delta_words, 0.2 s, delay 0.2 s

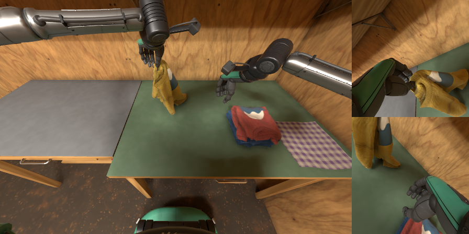R 194 303 392, -1 100 0, -22 0 98, 29, tips 15 25 124, 21 69 125, 4 69 125, -12 70 122, -28 71 110. L -74 201 464, -9 96 26, 27 28 -92, 0, tips 17 -48 123, 21 -63 125, 3 -54 127, -13 -52 122, -28 -54 109. Base. Head 0 40. Camera 1294, 0 74 68, 100 0 0

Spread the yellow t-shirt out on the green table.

R right 0 close 1t500499500i500501500m500500500r500500500l500499500 L right 18 up 30 near 38 tipaway 5 ccw 10 tipleft 3t502474485i499515495m501513493r500500500 B500500500
